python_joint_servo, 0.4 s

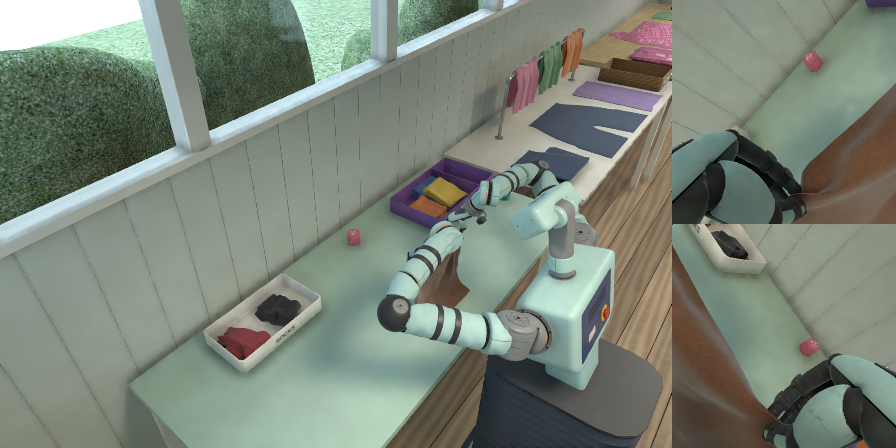R joints 105 68 -59 128 115 -106 106, 453 -111 223, -7 -2 -100, 97 22 -8, 2, tips 13 34 103, 18 48 105, 4 49 105. L joints 105 65 -59 128 120 -119 126, 452 117 223, -8 0 -100, -100 -1 8, 1, tips 13 -34 103, 18 -48 105, 4 -48 104. Torso joints 158. Base. Camera -134 1126 1267, 54 -59 -59, -76 -65 -5
right.servo_j([1.829, 1.191, -1.037, 2.236, 2.010, -1.845, 1.847])
right.gripper.move(0.002)
right.move_thumb(0.013, 0.034, 0.103)
right.move_index(0.018, 0.048, 0.105)
right.move_middle(0.004, 0.049, 0.105)
left.servo_j([1.836, 1.141, -1.027, 2.241, 2.099, -2.075, 2.204])
left.gripper.move(0.001)
left.move_thumb(0.013, -0.034, 0.103)
left.move_index(0.018, -0.048, 0.105)
left.move_middle(0.004, -0.048, 0.104)
torso.move(0.158)
base.move(0.000, 0.000, 0.000)

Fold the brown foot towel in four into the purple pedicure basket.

right.servo_j([1.714, 1.137, -1.042, 2.157, 1.826, -1.784, 1.754])
right.gripper.move(0.000)
right.move_thumb(0.015, 0.047, 0.098)
right.move_index(0.017, 0.038, 0.101)
right.move_middle(0.004, 0.044, 0.103)
left.servo_j([1.696, 1.083, -1.001, 2.163, 1.908, -2.046, 2.105])
left.move_thumb(0.015, -0.047, 0.098)
left.move_index(0.017, -0.039, 0.101)
left.move_middle(0.004, -0.045, 0.103)
